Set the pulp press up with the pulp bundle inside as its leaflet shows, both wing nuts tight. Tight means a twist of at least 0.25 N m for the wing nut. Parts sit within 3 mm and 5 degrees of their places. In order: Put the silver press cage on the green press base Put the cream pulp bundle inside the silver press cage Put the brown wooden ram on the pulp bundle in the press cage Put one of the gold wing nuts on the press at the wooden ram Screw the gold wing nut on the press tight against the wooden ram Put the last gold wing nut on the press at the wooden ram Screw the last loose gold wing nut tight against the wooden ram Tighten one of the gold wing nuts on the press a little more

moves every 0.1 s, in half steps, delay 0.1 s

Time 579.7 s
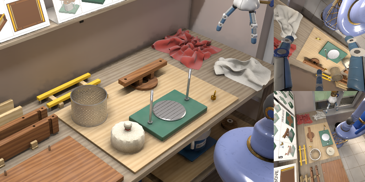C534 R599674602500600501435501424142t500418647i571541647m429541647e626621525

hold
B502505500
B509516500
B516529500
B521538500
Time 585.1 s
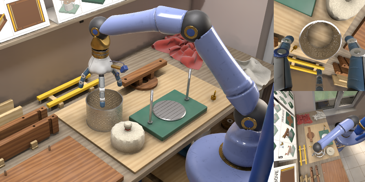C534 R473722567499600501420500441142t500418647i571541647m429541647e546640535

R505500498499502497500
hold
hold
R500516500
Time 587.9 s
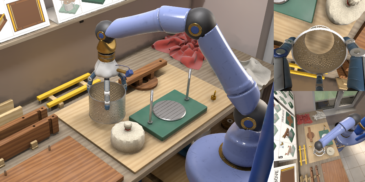C534 R479724568500600500416500445133t500426648i565537648m436537648e549638535

R581454547500512500500
R589462545500512500500
R593460538501512498500
R596458523499512497500
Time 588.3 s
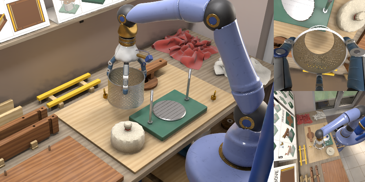C534 R497714578499600500412499453133t500426648i565537648m436537648e562631534

R597460513498514499500
R598460500500514500500
R597466488501514498500
R597486481499514497500
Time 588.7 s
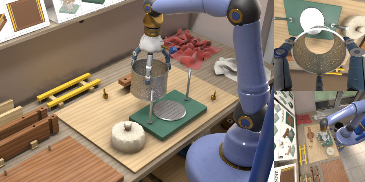C534 R519706579499600500407499462133t500425648i565537648m436537648e577624529

R590514480499512497500
R567552487499510497500
R540578491499508497500i488492503
R518570496499506497500
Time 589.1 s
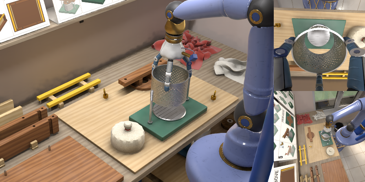C534 R535713576500600500405500470133t500425648i565537648m436537648e590622521

R508548497
R503522499500502500500
R500504500
hold
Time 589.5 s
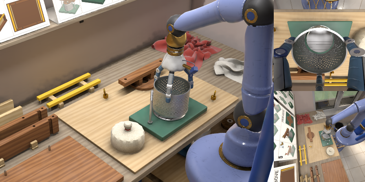C534 R537722575500600500404500473133t500425648i565537648m436537648e587622523

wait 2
R500498500
R498500499
R497504501
R497508501
R500508500
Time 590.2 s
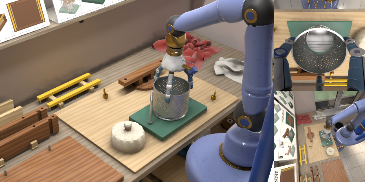C534 R537723575500600500404500473133t500425648i565537648m436537648e587622524

R500508500
R500508500
R500508500
R500506500
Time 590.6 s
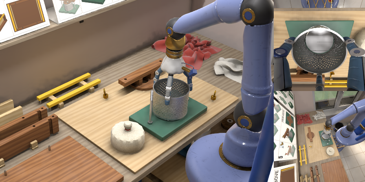C534 R536725575500600500404500473133t500425648i565537648m436537648e586622525

R500506500
R500508500
R500506500
R500498500
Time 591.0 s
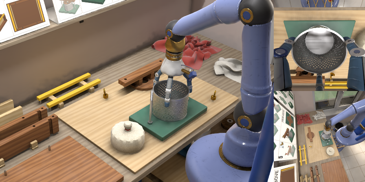C534 R536727575500600500404500473133t500425648i565537648m436537648e585622525

hold
R500498500t500510503i489492503m511492503
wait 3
Rt500509502i491493503m509494503
R500496500t500503501i497498501m503498501
R500482500t500499500i501500500m499500500
R500468500i501500500m499500500
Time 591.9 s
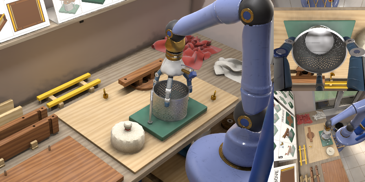C534 R536727575500600500404500473135t500424648i566537648m435537648e585622525

R501464498t500498500i501501500m499501500
R501470498t500498500i501501500m498501500
R500482500t500496500i502501500m498501500
Rt500497499i502502499m497502499
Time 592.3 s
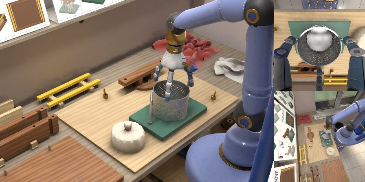C534 R536720575500600500404500473140t500421648i568538648m433539648e588622523

Rt500498499i502502499m497502499
R500500500t500499499i502502499
R500496500t500502499i499499499m501500499
R498480499t500508500i493496500m506496500
R494462495500502500500t500512500i490494500m509495500
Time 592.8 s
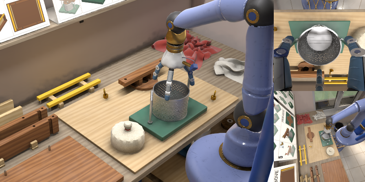C534 R536719575500600500404500473142t500419647i569540647m431540647e588622523

R481444479500504500500t500511500i490494500m509495500
R465438462500508500500t500508499i491495499m509495499
R449458445500510500500t500505500i491495500m508495500
R437484435500510500500t500505500i490494500m509495500
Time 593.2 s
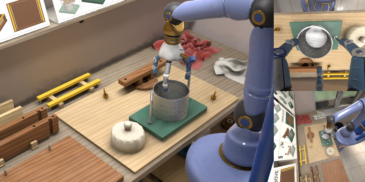C534 R532708571500600500403500476117t500433647i557533647m442533647e591621520

R430502429498512499500t500506500i489494500m510494500
R431508428498512499500t500507500i490494500m509495500
R431510428499512502500t500508500i490494500m509495500
R431510428499512502500t500508500i490494500m510494500
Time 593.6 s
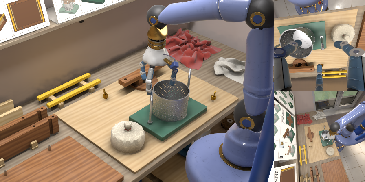C534 R518707556501600500401501485094t500441647i544526647m454527647e587622520

R432518430499512502500t500508500i490494500m510494500
R437530435499510502500t500508500i496498500m510494500
R448552447499510502500t500510500i495498500m505497500
R463568462499508502500t500512500i497498500m504498500
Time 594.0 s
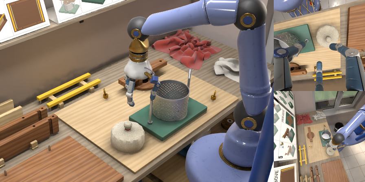C534 R503711540501600500400501493070t500451647i534519647m465520647e578623521

R479562479499506502500t500501500i498499500m503499499
R493546492t500505499i490494497m511494497
R500524500t500503500i499499500m501499500
R501508503t500505500
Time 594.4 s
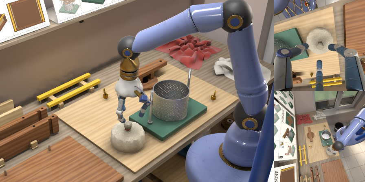C534 R498724535500600500400500498057t500459646i530517646m471517646e570626523

Rt500501500i501501500m499500500
Rt500502500i502501500m498501500
R500502500
R501518498
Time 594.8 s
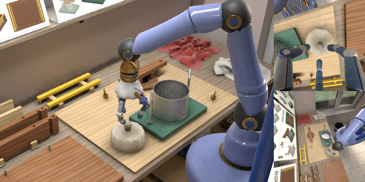C534 R498725535500600500400500498054t500463646i529517646m471517646e570626523

R501536498
R500544500
R500544500
R500534500
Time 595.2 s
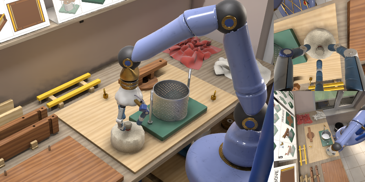C534 R498733535500600500400500498055t500464646i530517646m470517646e567627524

R500522500
R500510500
hold
hold
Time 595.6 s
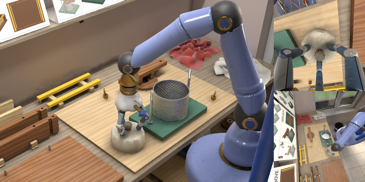C534 R498737534500600500400500498055t500464646i530517646m469517646e564628525

Rt500502500i498499500m502499500
Rt500508500i493496500m507496500
Rt500512500i490495500m510494500
Rt500512500i490495500m510494500
Rt500512500i490494500m510494500
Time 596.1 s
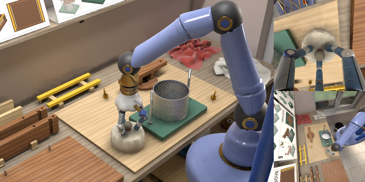C534 R498737534500600500400500498037t500474647i523514646m477513647e564628524

Rt500511500i490494500m510494500
Rt500502499i498498499m503499499
Rt500506497i493496496m508496496
Rt500511494i486492492m514492492
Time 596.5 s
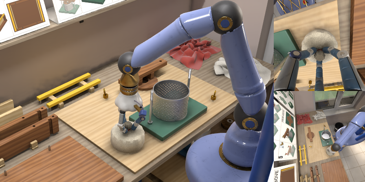C534 R498737534500600500400500498021t500482647i516509647m484509647e564628524

Rt500513494i483490491m516490491
Ri484491491
Rm515491491
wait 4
R502496501
hold
hold
hold
R500474500
